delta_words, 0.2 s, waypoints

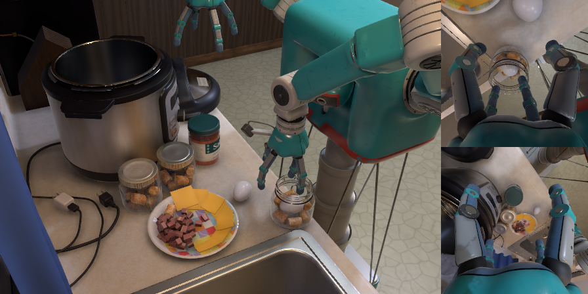R -36 396 941, 0 100 0, 43 0 -90, 126, tips 0 -73 123, 72 0 123, 0 72 123, -72 0 123. L 137 624 714, 0 100 0, -54 0 84, 106, tips 0 68 123, 63 0 123, 0 -52 129, -19 0 131. Camera 739, 0 61 79, 100 1 0

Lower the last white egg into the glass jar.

R right 0 L left 6 up 35 away 4 tipaway 0 open 2t500499500i500500500m500498500r500500500
